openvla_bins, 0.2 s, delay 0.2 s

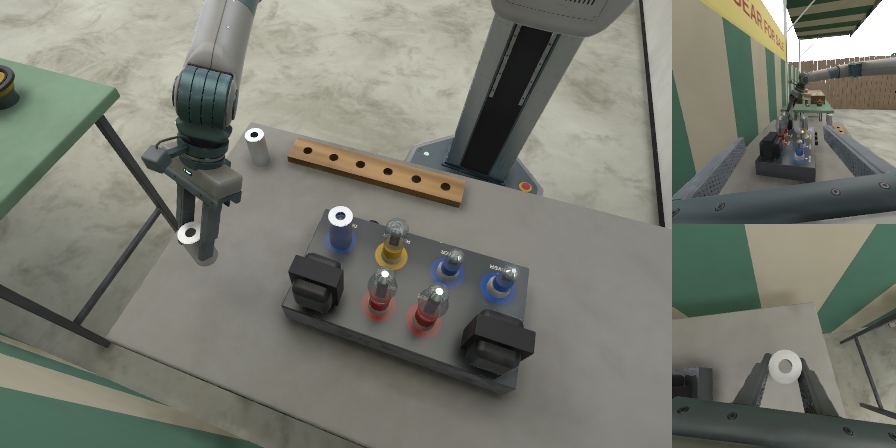R -241 34 656, -26 78 57, -79 -51 34, 42. L 518 79 466, -99 -6 14, 11 -90 42, 128. Base. Camera 701, -2 -53 -85

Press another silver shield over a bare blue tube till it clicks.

137 126 123 128 126 125 63 128 128 128 128 128 128 255 128 128 128
